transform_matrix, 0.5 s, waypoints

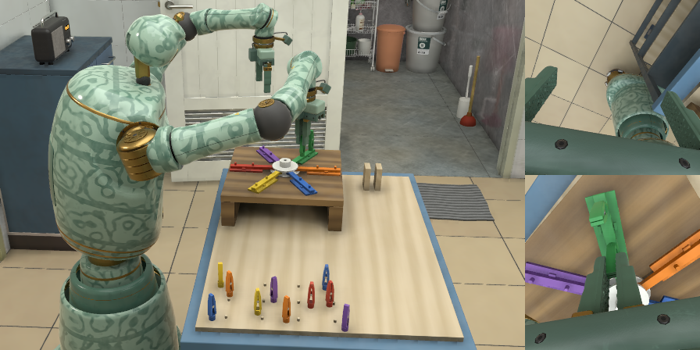R 559 -61 164, 1 0 -100, 68 -73 0, 9. L 525 298 216, -1 0 -100, 0 -100 0, 110. Base. Camera 98 -1628 864, 19 87 -44, 98 -21 1
right matrix: 0.730 0.683 0.007 0.559 0.683 -0.730 0.001 -0.061 0.006 0.004 -1.000 0.164; gripper: 0.009
left matrix: 1.000 0.002 -0.007 0.525 0.002 -1.000 0.002 0.298 -0.007 -0.002 -1.000 0.216; gripper: 0.110
base: 0.000 0.000 0.000

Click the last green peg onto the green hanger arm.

right matrix: 0.730 0.683 0.001 0.560 0.683 -0.730 0.001 -0.061 0.001 0.000 -1.000 0.163; gripper: 0.030
left matrix: 1.000 0.002 -0.007 0.526 0.002 -1.000 0.002 0.298 -0.007 -0.002 -1.000 0.216
